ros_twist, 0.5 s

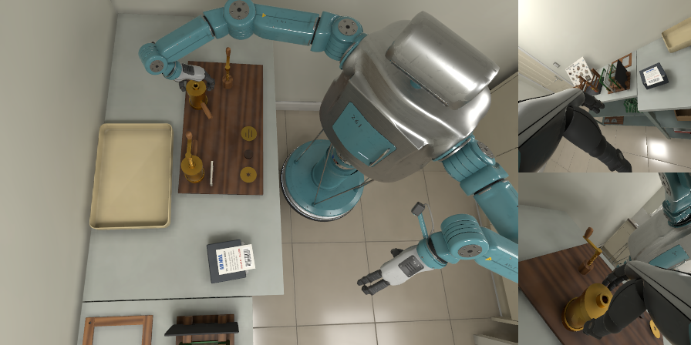R 419 -510 116, -1 1 -100, -86 50 2, 72, tips 15 3 124, 21 90 125, 4 90 125. L 441 279 337, 0 0 -100, -100 0 0, 96, tips 15 12 123, 21 -106 124, 4 -106 125. Base. Camera 725 49 1142, -25 -17 -95, -76 65 9

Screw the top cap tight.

right_twist: {linear: {x: 0.000, y: 0.000, z: 0.000}, angular: {x: 0.00, y: 0.00, z: 0.00}}
right_gripper: {position: 0.052}
right_thumb: {thumb_x: 0.000, thumb_y: 0.024, thumb_z: 0.000}
right_index: {index_x: 0.000, index_y: -0.026, index_z: 0.000}
right_middle: {middle_x: 0.000, middle_y: -0.024, middle_z: 0.000}
left_twist: {linear: {x: 0.000, y: 0.000, z: 0.000}, angular: {x: 0.00, y: 0.00, z: 0.00}}
left_gripper: {position: 0.096}
left_thumb: {thumb_x: 0.000, thumb_y: 0.000, thumb_z: 0.000}
left_index: {index_x: 0.000, index_y: 0.000, index_z: 0.000}
left_middle: {middle_x: 0.000, middle_y: 0.000, middle_z: 0.000}
cmd_vel: {linear: {x: 0.000, y: 0.000}, angular: {z: 0.000}}
